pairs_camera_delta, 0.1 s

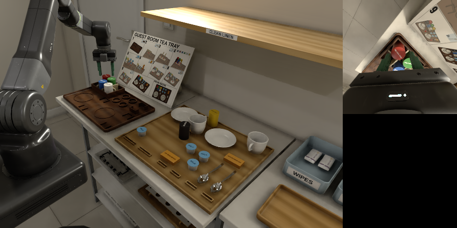R -340 -214 1305, -4 86 51, 100 0 7, 53. Base. Camera 1459, 4 -85 -52

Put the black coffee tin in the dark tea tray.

position x=+27 y=-1 z=-36 rotation rx=-0.1 ry=+0.9 rz=+0.5 | base forward=+0 left=+0 turn_left=+0.0
